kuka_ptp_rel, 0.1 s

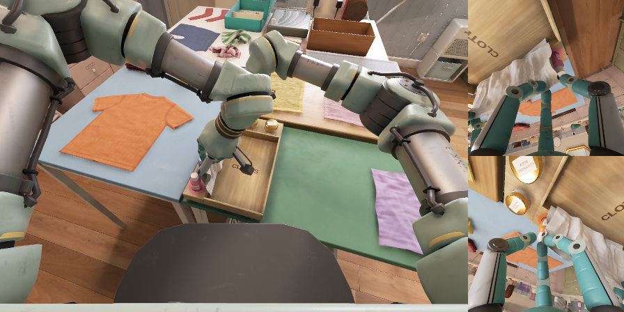R joints 84 18 -81 78 -118 84 52, 604 15 123, 15 39 -91, -95 31 -3, 13, tips 0 -26 147, 10 0 145, -5 -5 146. L joints 111 6 -115 111 -114 106 -132, 418 72 134, 13 40 -91, -95 30 0, 19, tips 0 34 147, 8 -4 146, -8 -4 146. Torso joints 327. Base. Head 0 52. Camera 102 0 555, 62 0 -79, 0 -100 0

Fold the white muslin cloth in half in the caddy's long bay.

R: PTP_REL {A1 0.00, A2 0.52, A3 -0.47, A4 0.50, A5 -0.13, A6 0.37, A7 -0.08}
R: GRIP(15.4)
L: PTP_REL {A1 -0.75, A2 -0.25, A3 0.45, A4 -0.14, A5 -0.21, A6 -0.62, A7 0.84}
L: GRIP(3.4)
